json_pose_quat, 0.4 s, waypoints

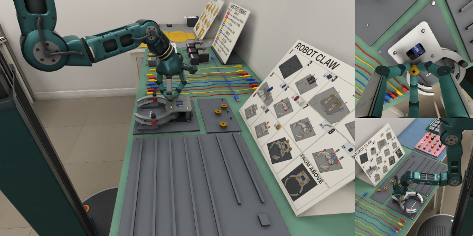R 354 -4 67, 0 0 -100, -99 11 0, 20, tips 0 -18 152, 15 9 151, -16 9 152. Base. Camera 17 -581 446, 43 69 -58, 84 -54 -2
{"arm": {"position": [0.354, -0.004, 0.067], "rotation": [0.002, 0.665, -0.747, 0.000], "gripper": 0.020, "thumb": [0.000, -0.018, 0.152], "index": [0.015, 0.009, 0.151], "middle": [-0.016, 0.009, 0.152]}, "base": [0.000, 0.000, 0.000]}

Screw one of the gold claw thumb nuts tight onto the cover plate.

{"arm": {"position": [0.354, -0.004, 0.068], "rotation": [0.002, 0.362, -0.932, -0.003], "gripper": 0.004, "thumb": [0.000, -0.004, 0.144], "index": [-0.001, -0.001, 0.141], "middle": [0.002, -0.002, 0.140]}}
